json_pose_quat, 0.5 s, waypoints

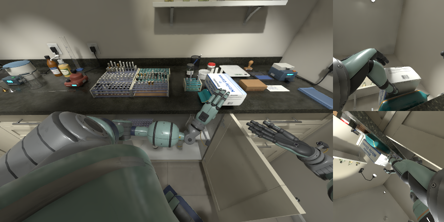R 599 -48 476, -8 48 88, -12 87 -48, 29, tips 55 104 74, 27 144 97, 4 154 102, -18 144 97. L 569 171 465, 99 0 15, 14 16 -98, 85, tips 15 3 124, 21 -97 125, 4 -97 126, -13 -97 121. Head 45 42. Camera 107 59 779, 52 53 -68, 71 -71 -1
{"right": {"position": [0.599, -0.048, 0.476], "rotation": [0.966, -0.248, -0.025, 0.067], "gripper": 0.029, "thumb": [0.055, 0.104, 0.074], "index": [0.027, 0.144, 0.097], "middle": [0.004, 0.154, 0.102], "ring": [-0.018, 0.144, 0.097]}, "left": {"position": [0.569, 0.171, 0.465], "rotation": [0.577, -0.425, 0.496, -0.490], "gripper": 0.085, "thumb": [0.015, 0.003, 0.124], "index": [0.021, -0.097, 0.125], "middle": [0.004, -0.097, 0.126], "ring": [-0.013, -0.097, 0.121]}, "head": [0.786, 0.733]}

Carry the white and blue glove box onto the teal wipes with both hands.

{"right": {"position": [0.599, -0.047, 0.475], "middle": [0.004, 0.153, 0.102], "ring": [-0.017, 0.145, 0.097]}, "left": {"position": [0.499, 0.131, 0.485], "rotation": [0.575, -0.424, 0.498, -0.492], "thumb": [0.015, 0.004, 0.124], "index": [0.022, -0.097, 0.125], "middle": [0.003, -0.097, 0.126]}, "head": [0.784, 0.734]}
